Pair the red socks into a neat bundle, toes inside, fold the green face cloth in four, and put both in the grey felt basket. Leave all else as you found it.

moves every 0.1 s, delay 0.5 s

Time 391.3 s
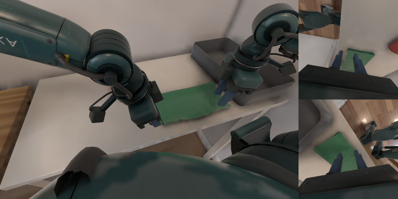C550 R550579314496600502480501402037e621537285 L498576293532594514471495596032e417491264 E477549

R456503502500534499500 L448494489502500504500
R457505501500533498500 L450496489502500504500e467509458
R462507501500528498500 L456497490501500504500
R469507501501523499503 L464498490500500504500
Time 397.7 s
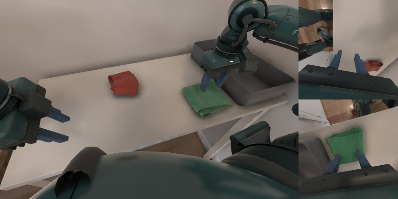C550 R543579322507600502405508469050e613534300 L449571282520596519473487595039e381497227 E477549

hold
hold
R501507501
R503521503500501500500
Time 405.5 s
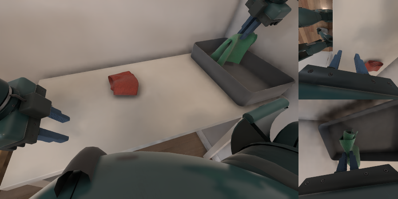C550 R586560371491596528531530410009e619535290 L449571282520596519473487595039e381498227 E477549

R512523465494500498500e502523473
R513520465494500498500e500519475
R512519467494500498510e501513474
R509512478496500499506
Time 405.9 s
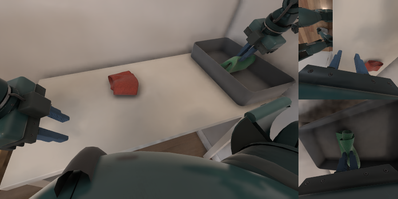C550 R591575359490595528531530410009e624550276 L449571282520596519473487595039e381498227 E477549

R504504490498500499512
R501500496
R501500497499500500528
R501500497
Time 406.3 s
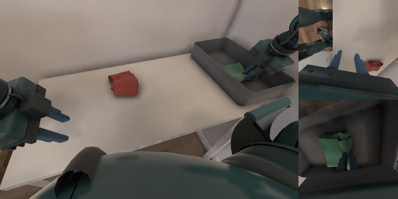C550 R596585344492597522532523408011e624559265 L449571282520596519473487595039e381498227 E477549

R501500497
hold
hold
R500500500
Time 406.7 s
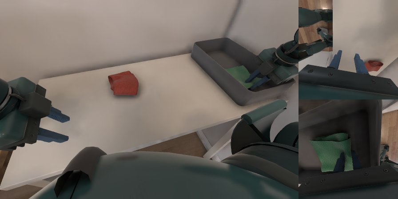C550 R598587340494598519532520407030e625559262 L449571282520596519473487595039e381497227 E477549

hold
R500496500
R497472499501501500500e504484504
R491448499e506467513
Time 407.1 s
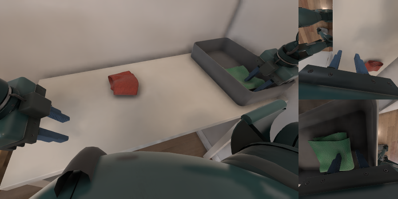C550 R598587339493598519532520407044e624560262 L449571282520596519473487595039e381497227 E477549

R478441499e505464520
R466450499500500500505
R451471497500501501500
R439490496501502501504
R432500496
R431501496501501500504
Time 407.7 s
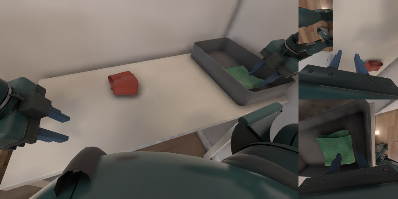C550 R596573338494598520531521407044e626550266 L449571282520596519473487595039e381498227 E477549

R431501496501501501500
R431502496501501501503
R431502496501501501500e468471549
R431501496501502501504e461469549
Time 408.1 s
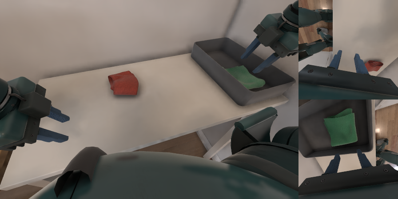C550 R574562337494598521529522407053e624541279 L449571282520596519473487595039e381497227 E477549

R431501496e454469547
R431502496501501501504
R431502496501501501500
R431503496501502501500
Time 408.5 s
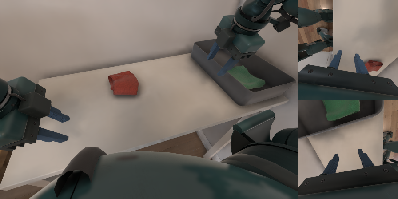C550 R545563335494597522528523407060e614530299 L449571282520596519473487595039e381497227 E477549

R432509496
R434516497502501501500e435491522
R439524497502501501500e438497516
R446528498502501501503e445503511
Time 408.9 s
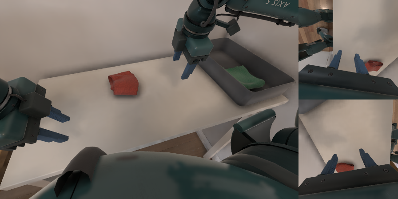C550 R517564332494597524526524407068e591519318 L449571282520596519473487595039e381497227 E477549

R465521499
R483511501
R495503502
hold
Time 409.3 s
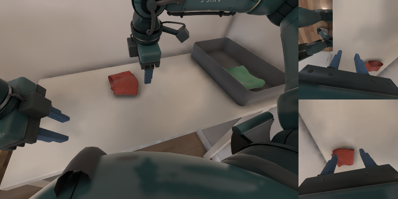C550 R486570330495597525523526406068e564515327 L449571282520596519473487595039e381497227 E477549

hold
hold
hold
hold
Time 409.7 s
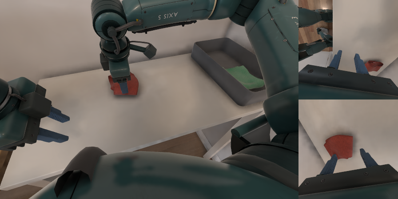C550 R476576329494596526523527406071e553516329 L449571282520596519473487595039e381497227 E477549

R500507502
R500519504
R500528506
R499529506
R499525504
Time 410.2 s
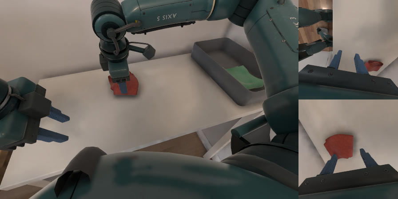C550 R476576330494596526523527407071e553516329 L449571282520596519473487595039e381497227 E477549

R500521502
R500516502
R500510501
hold
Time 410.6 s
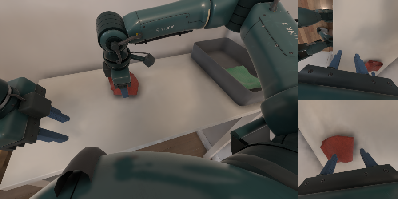C550 R476587332494596526523527406071e553521330 L449571282520596519473487595039e381497227 E477549

R500506501
R500505501500501500486
R500504503
R499503504501500501471
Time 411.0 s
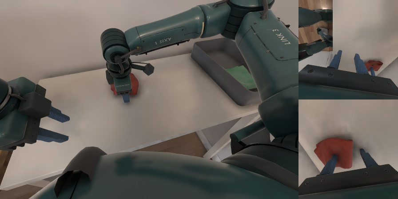C550 R476591332494596526523527406071e552525331 L449571282520596519473486595039e381498228 E477549

R499502506
R499501505501500500475
R499500504
R499501503499500500490
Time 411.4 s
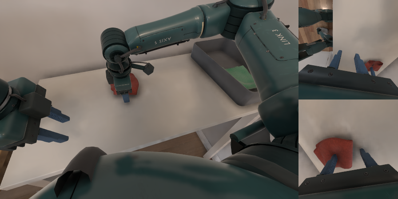C550 R476591332494597525523525406062e552525331 L449571282520596519473487595039e381497227 E477549

R500503504499500500490
R500503504500500500490
R500503504500500500490
R500503503499500499491
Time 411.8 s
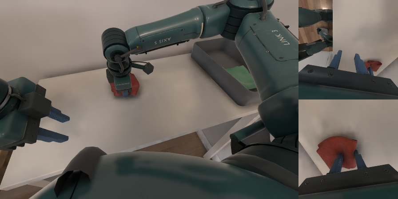C550 R475591335494596526523527406027e552525331 L449571282520596519473487595039e381497227 E477549

R500504502499500499492
R500504500499500500493
R500504500499500500494
R501504500499500499494
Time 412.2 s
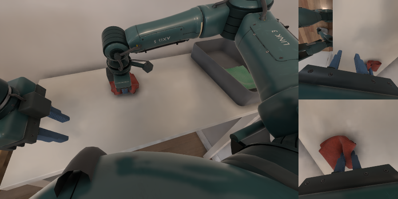C550 R475591336493596527522528407015e553525331 L449571282520596519473487595039e381497227 E477549

R501504500500500499494
hold
R500504499499500500500
hold
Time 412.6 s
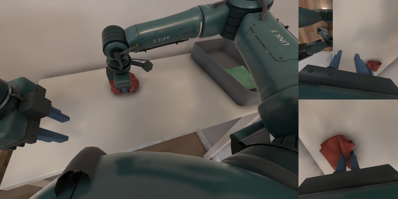C550 R475591337493596526522527406013e552525331 L449571282520596519473487595039e381497227 E477549

hold
R503484504
R506464508
R508452510
R510452510
